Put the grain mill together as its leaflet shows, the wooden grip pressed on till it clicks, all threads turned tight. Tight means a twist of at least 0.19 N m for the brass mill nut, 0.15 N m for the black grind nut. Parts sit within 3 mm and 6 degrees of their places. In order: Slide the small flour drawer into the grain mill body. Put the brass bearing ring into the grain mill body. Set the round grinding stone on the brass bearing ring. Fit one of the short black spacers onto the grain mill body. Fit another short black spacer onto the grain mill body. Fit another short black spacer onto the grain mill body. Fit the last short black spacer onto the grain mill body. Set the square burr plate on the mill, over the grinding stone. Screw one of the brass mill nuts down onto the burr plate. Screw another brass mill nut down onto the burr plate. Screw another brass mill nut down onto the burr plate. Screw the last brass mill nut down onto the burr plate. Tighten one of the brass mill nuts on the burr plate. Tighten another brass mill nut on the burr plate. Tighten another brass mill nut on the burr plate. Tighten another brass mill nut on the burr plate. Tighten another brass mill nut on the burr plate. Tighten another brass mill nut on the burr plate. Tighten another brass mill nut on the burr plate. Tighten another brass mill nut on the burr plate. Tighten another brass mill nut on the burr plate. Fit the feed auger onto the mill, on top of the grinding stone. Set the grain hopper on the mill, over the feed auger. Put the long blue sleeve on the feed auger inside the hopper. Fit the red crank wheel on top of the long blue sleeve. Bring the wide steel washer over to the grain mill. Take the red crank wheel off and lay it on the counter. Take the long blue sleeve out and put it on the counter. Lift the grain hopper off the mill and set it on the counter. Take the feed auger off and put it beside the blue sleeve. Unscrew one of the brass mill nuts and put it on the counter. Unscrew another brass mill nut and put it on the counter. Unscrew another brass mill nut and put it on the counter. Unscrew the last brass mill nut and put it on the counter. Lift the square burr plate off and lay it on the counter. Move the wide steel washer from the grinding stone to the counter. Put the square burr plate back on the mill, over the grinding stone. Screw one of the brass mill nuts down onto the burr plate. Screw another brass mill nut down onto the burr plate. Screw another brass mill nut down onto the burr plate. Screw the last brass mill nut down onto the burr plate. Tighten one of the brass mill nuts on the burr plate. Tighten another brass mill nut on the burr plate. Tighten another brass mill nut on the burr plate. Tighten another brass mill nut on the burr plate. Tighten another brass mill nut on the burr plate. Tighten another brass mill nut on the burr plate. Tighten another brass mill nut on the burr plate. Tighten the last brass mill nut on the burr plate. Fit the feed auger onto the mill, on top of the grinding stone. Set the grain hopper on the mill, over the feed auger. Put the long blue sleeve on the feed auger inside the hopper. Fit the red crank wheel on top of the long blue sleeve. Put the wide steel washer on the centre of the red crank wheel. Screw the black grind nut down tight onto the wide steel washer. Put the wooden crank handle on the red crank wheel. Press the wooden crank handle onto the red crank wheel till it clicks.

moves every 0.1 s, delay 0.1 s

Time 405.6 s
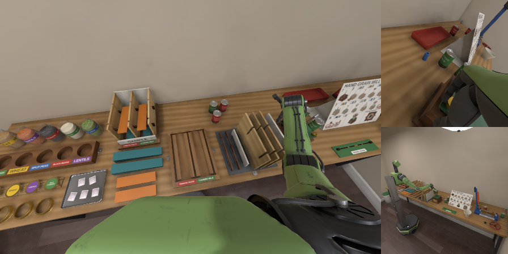C558 R636653358500600500594501535018t515523624i516567625m506543574r490540566e594609277 E500558

R509500484500508499500i497507501
R505500479499508500500i497509501
R501500476498507500500i496509501
R498501475i494508501
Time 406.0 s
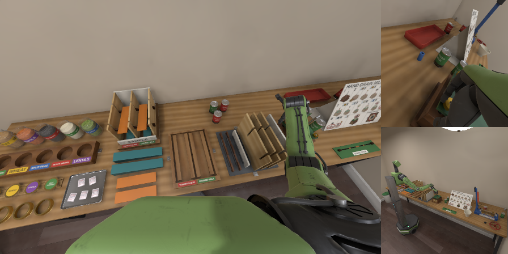C558 R638652355500600502596500528018t515523624i519568625m506543574r490540566e596608273 E500558

R496502477498503500500
R495502482497500500500i490500499
R495503487497498500500i490494498
R497502493498497500500i489489498
